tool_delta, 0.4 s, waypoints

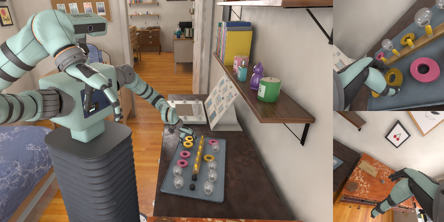R -154 219 462, 0 100 0, 88 0 -48, 81, tips 13 -10 103, 18 89 104, 3 90 105. L 98 683 1013, 0 100 0, -99 0 -12, 46, tips 14 -13 104, 18 -74 107, 3 -70 106. Base. Camera 713, -1 43 90, 100 2 0

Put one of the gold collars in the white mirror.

R500500500 L427475452500500486485t499486498i500502500m501512497
